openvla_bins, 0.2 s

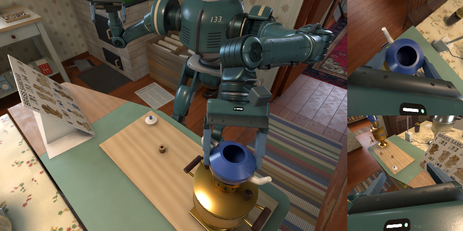R -269 -402 851, 13 95 -30, -98 8 -19, 110. L 117 90 411, -4 99 13, -99 -6 12, 89. Base. Camera 672, -4 -70 -71

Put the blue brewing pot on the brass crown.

128 128 128 128 128 128 255 128 128 128 128 128 128 255 128 128 128
